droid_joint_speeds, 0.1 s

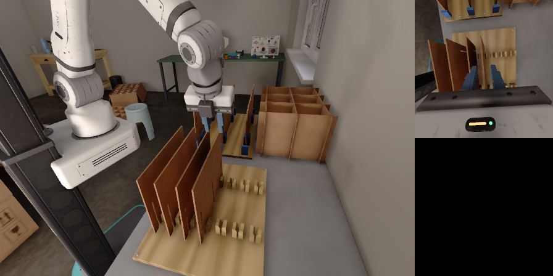R joints 85 23 112 23 52 -119, 170 -456 252, 30 10 -95, 32 -95 0, 28. Torso joints 524. Base. Camera -224 -718 502, 69 51 -52, 56 -82 -6

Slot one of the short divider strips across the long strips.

[0.07, 0.12, -0.02, -0.01, -0.05, -0.08, 0.75, 0.000, 0.000, 0.000, 0.00]
